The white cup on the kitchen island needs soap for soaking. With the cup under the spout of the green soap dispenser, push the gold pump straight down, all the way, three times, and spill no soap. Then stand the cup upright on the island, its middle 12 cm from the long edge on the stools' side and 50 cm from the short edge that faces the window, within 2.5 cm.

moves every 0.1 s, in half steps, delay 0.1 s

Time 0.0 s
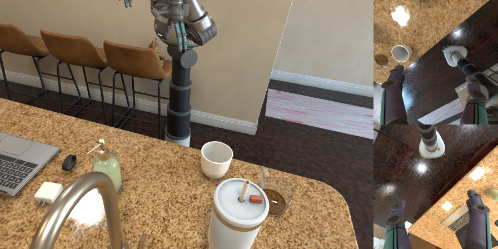C538 R447559502500600500549500413083t500450596i508549597m492549597e458531555 L495567432500600500451500587083t500550596i508451597m492451597e493530488

hold
R500504500 L500504500
R500514500e500516500 L500514500e500516500
R500530500e500532500 L500530500e500532500
R501542502e501540502 L501542502e500542500
R501552502e498540504 L501552502e498542501
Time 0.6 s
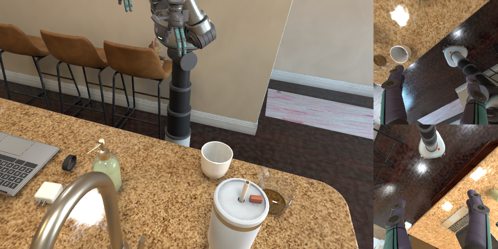C538 R447564502500600500549500413083t500450596i508549597m492549597e458534555 L495572432500600500451500587083t500550596i508451597m492451597e492533488

R500548500e500540503 L500548500e498542501
R500540500e500540500 L500540500e500540500
R500540500e500540500 L500540500e500540500
R501540502e500540500 L500540500e500540500
R501540502e500540500 L500540500e500540500
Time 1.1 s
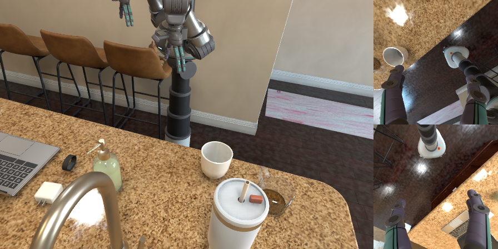C538 R447577502500600500549500413083t500450596i508549597m492549597e457545555 L495584432500600500451500587083t500550596i508451597m492451597e492544488

R500538500e500540500 L501538502e500540500
R500536500e500540500 L501536502e500540500
R500536500e502540499 L500534500e500540500
R500528500e502542496 L500528500e503540498
R500514500e500530497 L500516500e504526499
